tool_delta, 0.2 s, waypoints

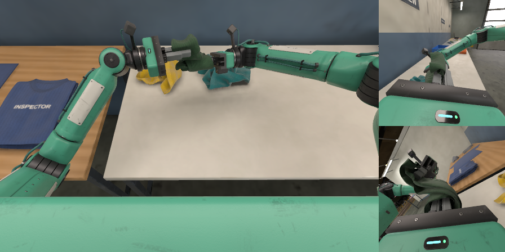R 18 413 515, -97 0 -23, -19 53 83, 4. L -9 341 481, 97 0 24, 24 17 -96, 4. Base. Head 0 57. Camera 664, 0 84 54, 100 0 0

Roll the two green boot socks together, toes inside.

R508500500500500500496 L495505501500500516496 B500500500
